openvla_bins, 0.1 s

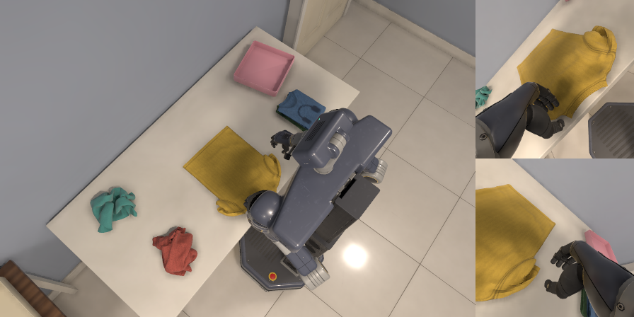R 199 -49 1806, -2 41 91, -75 -60 25, 36, tips 15 21 124, 21 72 126, 4 73 125, -12 73 122, -28 75 109. L 92 226 1776, 1 45 89, 60 71 -37, 28, tips 15 -25 124, 21 -69 126, 4 -68 125, -12 -69 122, -28 -71 110. Base. Camera 1747, 2 -41 -91

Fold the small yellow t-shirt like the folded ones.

128 128 128 128 128 128 96 128 128 128 128 128 128 128 128 128 128 128 128 128 128 128 122 127 117 128 127 127 95 128 128 128 128 128 128 128 128 128 128 128 128 128 128 128 128 128 128
